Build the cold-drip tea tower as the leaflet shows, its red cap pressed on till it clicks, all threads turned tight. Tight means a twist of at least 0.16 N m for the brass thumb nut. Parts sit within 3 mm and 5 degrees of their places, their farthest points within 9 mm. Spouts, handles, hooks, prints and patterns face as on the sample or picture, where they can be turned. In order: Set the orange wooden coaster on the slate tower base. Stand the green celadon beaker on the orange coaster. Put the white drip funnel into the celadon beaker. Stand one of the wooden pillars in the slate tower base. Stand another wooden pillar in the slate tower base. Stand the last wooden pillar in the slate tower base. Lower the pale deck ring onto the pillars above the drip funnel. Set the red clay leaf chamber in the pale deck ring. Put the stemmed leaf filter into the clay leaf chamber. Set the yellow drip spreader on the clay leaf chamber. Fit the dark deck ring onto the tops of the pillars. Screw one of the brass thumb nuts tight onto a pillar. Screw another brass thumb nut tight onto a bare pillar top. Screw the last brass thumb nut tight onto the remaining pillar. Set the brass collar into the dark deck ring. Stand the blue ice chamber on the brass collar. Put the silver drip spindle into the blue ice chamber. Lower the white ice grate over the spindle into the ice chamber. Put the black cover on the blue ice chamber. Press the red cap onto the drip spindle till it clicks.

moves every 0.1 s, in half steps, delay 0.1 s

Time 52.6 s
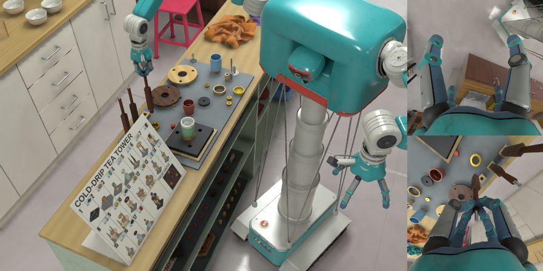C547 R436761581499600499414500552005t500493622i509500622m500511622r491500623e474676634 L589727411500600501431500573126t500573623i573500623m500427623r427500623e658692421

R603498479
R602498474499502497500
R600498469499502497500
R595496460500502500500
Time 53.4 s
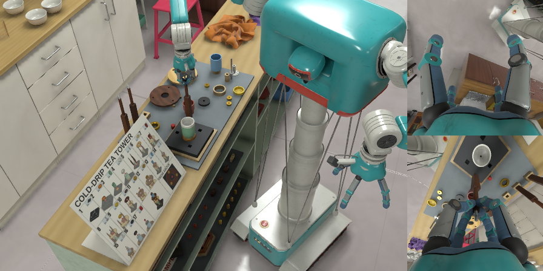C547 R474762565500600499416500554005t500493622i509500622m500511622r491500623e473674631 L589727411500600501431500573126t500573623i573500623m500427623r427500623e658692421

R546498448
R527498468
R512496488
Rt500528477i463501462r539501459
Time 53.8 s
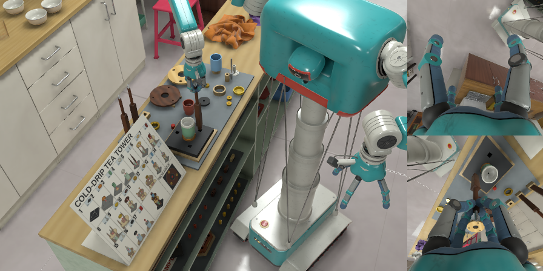C547 R482762555500600500417500555005t500493622i509500622m500511622r491500623e468675618 L589727411500600501431500573126t500573623i573500623m500427623r427500623e658692421

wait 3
R502498501i463501461r539501458
Ri463501461r539501458
Ri463501461r539501458
Ri463501462r539501458
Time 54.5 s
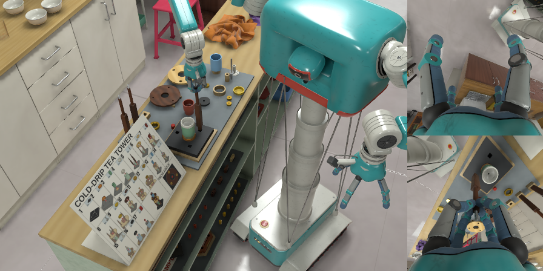C547 R482762555501600499417501555005t500493622i509500622m500511622r491500623e468675618 L589727411500600501431500573126t500573623i573500623m500427623r427500623e658692421

R502498501499500502500i463501462r539501458
Ri463502462r539501458
Ri463502461r539501458
Ri463502461r539502458
R499498502502500501500i463502462r539502458
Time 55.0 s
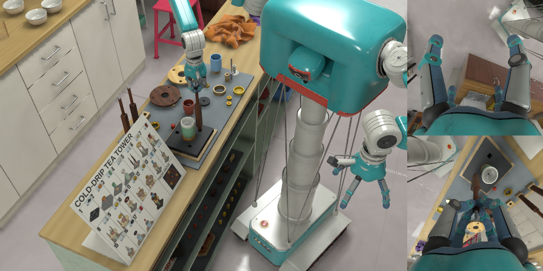C547 R482762555500600499417500555005t500493622i509500622m500511622r491500623e468675618 L589727411500600501431500573126t500573623i573500623m500427623r427500623e658692421

R502498501506502502500t500527478i463502462r539502458
R504498502506502502500i463502462r539502458
Ri463502462r539502458
Ri463502462r539502458
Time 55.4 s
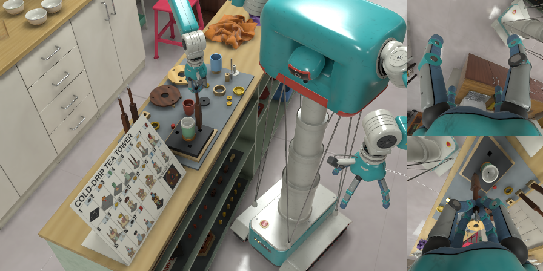C547 R482762555499600502417498556005t500493622i509500622m500511622r491500623e467675616 L589727411500600501431500573126t500573623i573500623m500427623r427500623e658692421

Ri463502462r539502458
Ri463502462r539502458
Ri463502462r539502458
R500498500i463502462r539502458
Ri463502462r539502458
Ri463502462r539502458
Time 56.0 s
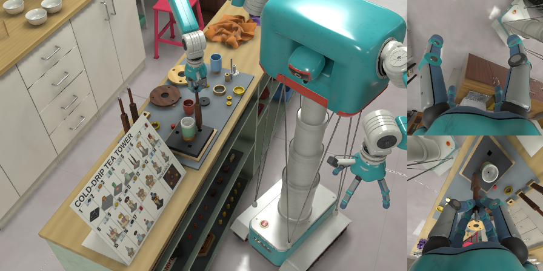C547 R482762555499600502417498556005t500493622i509500622m500511622r491500623e467675616 L589727411500600501431500573126t500573623i573500623m500427623r427500623e658692421

Ri463502461m499459460r539502457
Ri463502461m499459460r539502457
R502502501i463502461m499459460r539502457
R504512502i463502462m499459460r539502458
R504518502503500499500i463502462m499459460r539502458
R504518502t500527479i463502462m499459460r539502458
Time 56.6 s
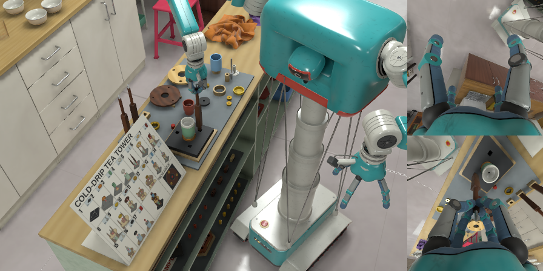C547 R483764555499600503417498556005t500493622i509500622m500511623r491500623e467675615 L589727411500600501431500573126t500573623i573500623m500427623r427500623e658692421

R503518499500500500500i463502462m499459460r539502458
R500520500i463502462m499459460r539502458
R501520503i463502461r539502457
R501522503i463502461r539502457
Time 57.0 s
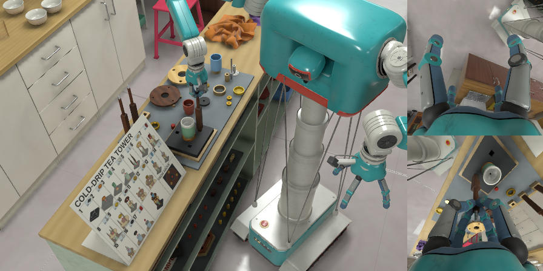C547 R483768555499600503417498556005t500493622i509500622m500511623r491500622e466678613 L589727411500600501431500573126t500573623i573500623m500427623r427500623e658692421

R501524503i463502462m499459460r539502458
R499524502i463502462m499459460r539502458
R501520503i463503462m499459460r539502458
Rt500528475i463500463r539500460
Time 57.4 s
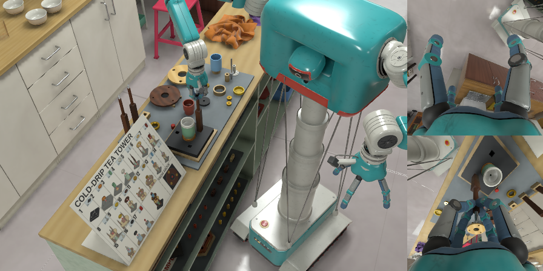C547 R483771555498600503417497556005t500493622i509500621m500511622r491500622e465680612 L589727411500600501431499573126t500573623i573500623m500427623r427500623e658692421

hold
hold
hold
hold
Rt500516490i478500485m500475484r524500484
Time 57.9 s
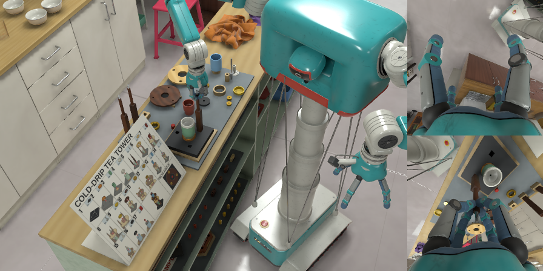C547 R483771555498600503417497556005t500493622i509500622m500512623r491500622e465680612 L589727411500600501431499573126t500573623i573500623m500427623r427500623e658692421

R500518504t500501500i499500500m500499500r501500500
Rt500499500i501500500m500501500r499500500
Rt500497500i502500500m500502500r498500500
Rt500496500i503500500m500502500r497500500
Rt500491500i508500500m500506499r492500499
Rt500490501i510500501m500507500r490500500
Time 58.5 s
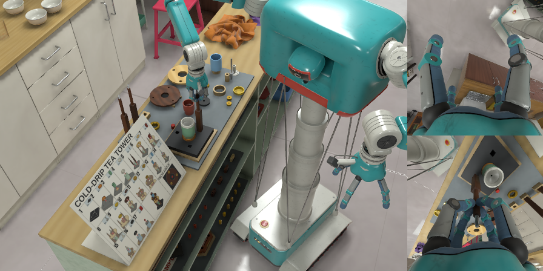C547 R483773555499600503417498556011t500490622i512500622m500515623r489500623e465681611 L589727411500600501431500573126t500573623i573500623m500427623r427500623e658692421

Ri507500501m500504500r493500500
Ri503500501r496500501
hold
R500486500e503488499
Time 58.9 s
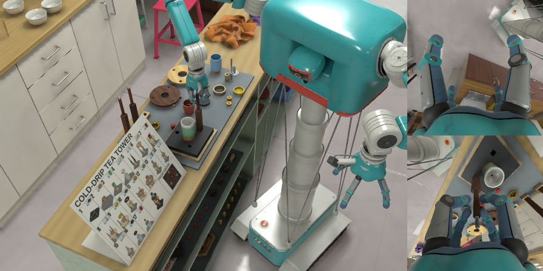C547 R483773555499600503417498556026t500481623i520500623m500520623r481500623e465681611 L589727411500600501431500573126t500573623i573500623m500427623r427500623e658692421

R501464498
R503438499
R503416499499502502500
R494418498
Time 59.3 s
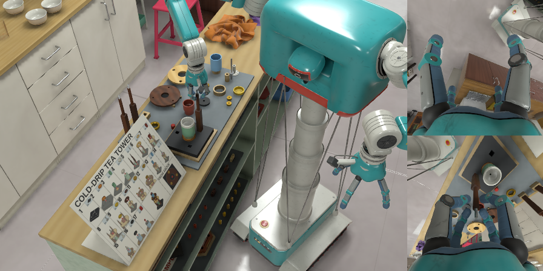C547 R483767555499600503417498556026t500481623i520500623m500520623r480500623e466677613 L589727411500600501431500573126t500573623i573500623m500427623r427500623e658692421

R479438498500500500500
R452468499
R423492502500498500500
R405504503498498499500
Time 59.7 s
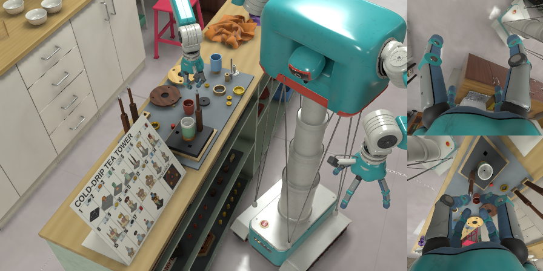C547 R478754554498600502417497556026t500481623i520500623m500520623r480500623e469672618 L589727411500600501431500573126t500573623i573500623m500427623r427500623e658692421

R399506502498498499500e498506499
R397504501498498499500e495506491
R398504500500496500500e492508483
R400506500
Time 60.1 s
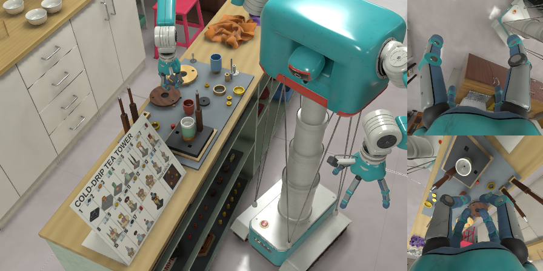C547 R456755554499600501416499555026t500481623i520500623m500520623r480500623e469673619 L589727411500600501431500573126t500573623i573500623m500427623r427500623e658692421

R397506501497498501500
R397506501497498501500
R399504502497496501500
R400504500
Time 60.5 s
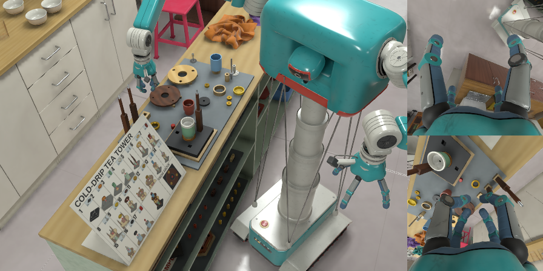C547 R431757554500600500415499553026t500481623i520500623m500520623r480500623e465679611 L589727411500600501431500573126t500573623i573500623m500427623r427500623e658692421

R400504500498498499500
R410504501
R429502502499498502500
R457500503
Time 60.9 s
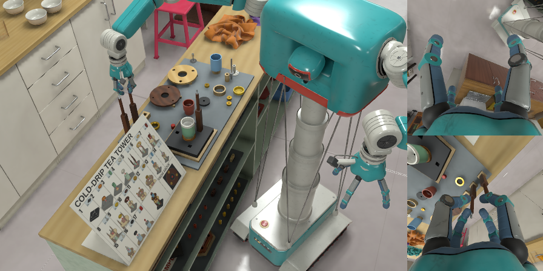C547 R413758554501600499415501552026t500481623i520500623m500520623r480500623e463685603 L589727411500600501431500573126t500573623i573500623m500427623r427500623e658692421

R484498502
R497496501
hold
hold
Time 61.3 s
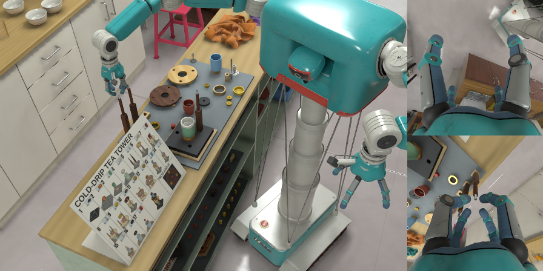C547 R407759554500600499414500551026t500481623i520500623m500520623r480500623e462687598 L589727411500600501431500573126t500573623i573500623m500427623r427500623e658692421

hold
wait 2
R501516503
R501534503498500499500
R501542503e498518490
